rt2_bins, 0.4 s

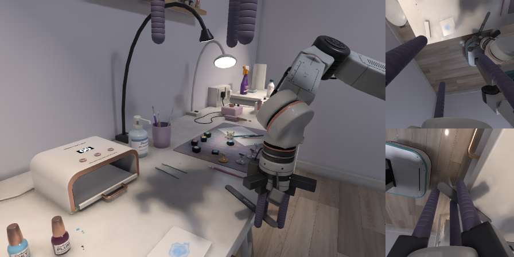R 425 257 -4, 0 0 -100, 47 88 0, 40. L 495 445 371, 0 0 -100, 0 -100 0, 116. Camera 349 713 349, 50 -80 -31, -84 -54 3

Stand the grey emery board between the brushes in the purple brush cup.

0 128 128 127 128 128 128 254 128 128 128 128 128 128 0
